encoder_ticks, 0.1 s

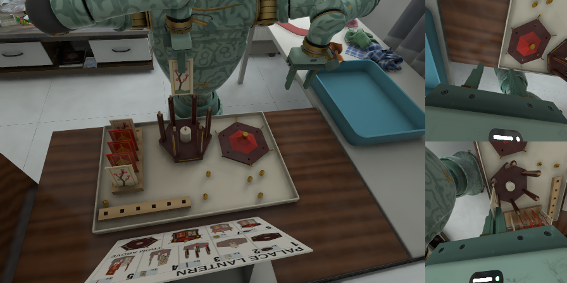R joints 128 34 -81 123 -102 120 -38, 369 -108 291, 0 1 -100, 100 -1 0, 2. L joints 139 57 -108 119 149 -113 92, 438 255 249, 0 1 -100, -9 -100 -1, 52. Torso joints 214. Base. Camera 954 -164 721, -57 17 -80, 20 98 7
3502,2440,1131,3448,891,3413,1614,2,3634,2695,823,3405,3743,766,3090,52,214,0,0,2048

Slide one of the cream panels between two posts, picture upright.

3490,2441,1128,3460,883,3402,1626,0,3634,2695,823,3405,3743,766,3090,52,214,0,0,2048
